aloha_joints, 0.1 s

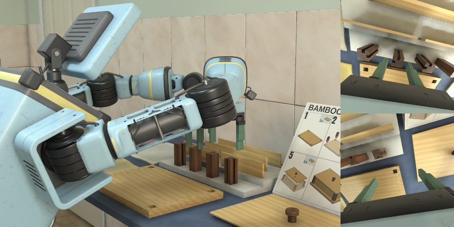R joints 145 31 -97 80 -73 97 -131, 588 -186 169, 0 0 -100, 0 -100 0, 110. L joints 137 3 -100 48 106 -92 44, 649 46 111, 0 0 -100, 0 -100 0, 50. Torso joints 293. Base. Camera -349 -1274 503, 56 81 -17, 82 -57 -2
[2.398, 0.051, -1.738, 0.831, 1.850, -1.611, 0.769, 0.45, 2.528, 0.535, -1.686, 1.388, -1.281, 1.695, -2.287, 1.00, 0.293, 0.000, 0.000, 0.000]

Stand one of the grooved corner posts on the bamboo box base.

[2.362, 0.055, -1.784, 0.855, 1.849, -1.540, 0.780, 0.45, 2.525, 0.536, -1.687, 1.391, -1.282, 1.692, -2.286, 1.00, 0.294, 0.000, 0.000, 0.000]
